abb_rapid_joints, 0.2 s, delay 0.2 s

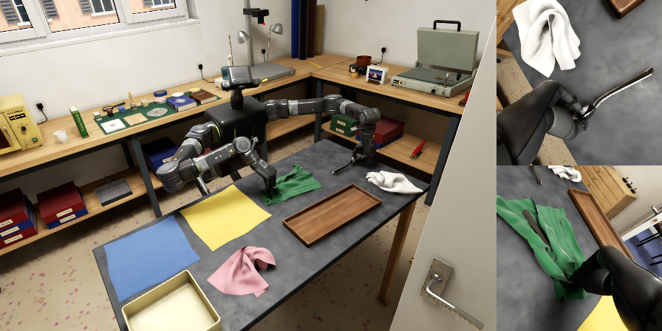R joints 98 53 -75 131 70 -77 49, 437 -121 47, -1 0 -100, 87 49 -1, 0, tips 13 46 124, 22 51 126, 4 47 125, -13 47 122, -28 49 109. L joints 106 51 -86 74 90 -97 23, 537 353 35, -58 0 -82, -82 0 58, 3, tips 14 -31 124, 23 -48 125, 6 -50 127, -10 -43 56, -22 -41 51. Torso joints 175. Base. Camera 1253 -754 823, -70 46 -54, 59 80 -8
T_ROB_R: MoveAbsJ [97.8,52.6,-74.7,130.6,70.2,-76.6,49.5], vmax, fine, tool0;
T_ROB_R: g_MoveTo 0.0;
T_ROB_R: Set_thumb [13.2,46.4,124.4];
T_ROB_R: Set_index [22.2,50.7,125.8];
T_ROB_R: Set_middle [3.9,47.1,125.4];
T_ROB_R: Set_ring [-12.8,46.9,121.9];
T_ROB_R: Set_little [-27.7,49.1,108.9];
T_ROB_L: MoveAbsJ [105.5,51.3,-85.9,74.4,90.1,-97.3,22.9], vmax, fine, tool0;
T_ROB_L: g_MoveTo 3.0;
T_ROB_L: Set_thumb [14.0,-31.4,124.5];
T_ROB_L: Set_index [22.5,-48.3,124.7];
T_ROB_L: Set_middle [5.8,-50.5,126.5];
T_ROB_L: Set_ring [-9.9,-43.1,55.8];
T_ROB_L: Set_little [-21.6,-41.4,50.9];
Set_torso [175.4];
Set_base [0.0,0.0,0.0];

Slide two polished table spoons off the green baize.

T_ROB_R: Set_thumb [19.9,81.9,105.7];
T_ROB_R: Set_index [18.4,28.3,115.2];
T_ROB_R: Set_middle [5.1,37.2,119.8];
T_ROB_R: Set_ring [-12.8,47.4,122.0];
T_ROB_R: Set_little [-27.8,49.4,108.9];
T_ROB_L: MoveAbsJ [105.2,51.4,-85.9,74.6,90.0,-97.0,23.1], vmax, fine, tool0;
T_ROB_L: g_MoveTo 0.0;
T_ROB_L: Set_thumb [16.8,-54.4,116.5];
T_ROB_L: Set_index [20.2,-39.2,120.3];
T_ROB_L: Set_middle [5.2,-42.9,123.0];
T_ROB_L: Set_ring [-10.0,-43.3,55.7];
T_ROB_L: Set_little [-21.2,-41.4,50.8];
Set_base [-0.1,0.0,0.0];
